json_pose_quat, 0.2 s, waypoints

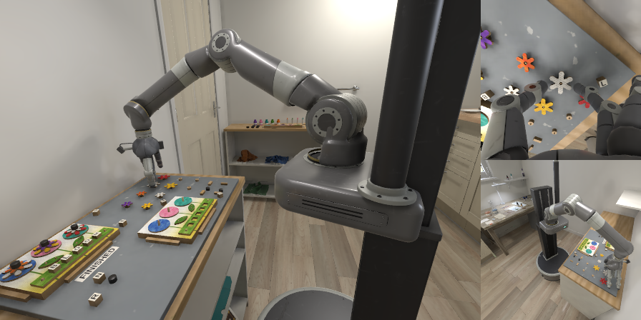R 731 93 55, 0 0 -100, 77 -64 0, 49, tips 0 -37 176, 30 125 157, 0 35 178, -30 123 158. Base. Camera -38 593 401, 52 -79 -32, -84 -54 -5
{"arm": {"position": [0.731, 0.093, 0.055], "rotation": [0.000, 0.906, 0.423, 0.000], "gripper": 0.049, "thumb": [0.000, -0.037, 0.176], "index": [0.030, 0.125, 0.157], "middle": [0.000, 0.035, 0.178], "ring": [-0.030, 0.123, 0.158]}, "base": [0.000, 0.000, 0.000]}

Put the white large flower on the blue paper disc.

{"arm": {"position": [0.731, 0.093, 0.044], "rotation": [0.000, 0.906, 0.424, 0.000], "ring": [-0.030, 0.125, 0.157]}}
